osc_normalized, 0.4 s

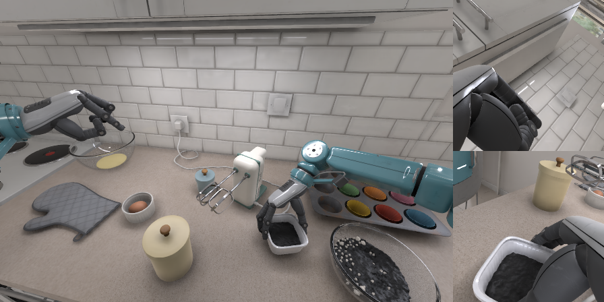R 442 -150 45, -47 -4 -88, -9 100 0, 88, tips 15 -6 124, 21 99 125, 4 95 125. L 517 240 311, 51 -58 -63, -33 54 -77, 0, tips 21 -44 80, 17 -48 124, 6 -43 75. Base. Head 0 31. Camera 163 0 465, 85 0 -52, 0 -100 0

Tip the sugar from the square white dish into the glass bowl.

[0.004, -0.003, 0.410, 0.000, 0.000, 0.000, -0.53, 0.000, 0.000, 0.000, 0.000, 0.000, 0.000, 0.000, 0.000, 0.000, 0.000, 0.000, 0.000, 0.000, 0.000, 0.000, 1.00, 0.000, 0.000, 0.000, 0.000, 0.000, 0.000, 0.000, 0.000, 0.000, 0.000, 0.000, 0.000, 0.000, 0.000]
